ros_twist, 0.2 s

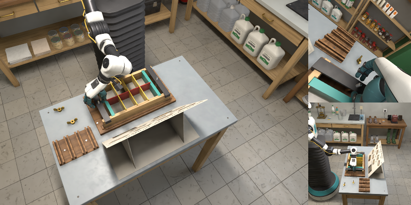R 542 -440 83, 0 -1 -100, -15 -99 1, 33, tips 15 24 123, 24 72 125, 6 71 125, -10 41 63, -22 39 58. Base. Camera 1154 -609 970, -43 36 -83, 60 80 4

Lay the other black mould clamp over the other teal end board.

twist: {linear: {x: -0.001, y: -0.004, z: 0.129}, angular: {x: 0.04, y: 0.03, z: 0.04}}
gripper: {position: 0.041}
thumb: {thumb_x: -0.002, thumb_y: -0.008, thumb_z: 0.002}
index: {index_x: 0.000, index_y: 0.000, index_z: 0.000}
middle: {middle_x: 0.000, middle_y: 0.000, middle_z: 0.000}
ring: {ring_x: 0.000, ring_y: -0.001, ring_z: 0.005}
little: {little_x: 0.000, little_y: 0.000, little_z: 0.000}
cmd_vel: {linear: {x: 0.000, y: 0.000}, angular: {z: 0.00}}
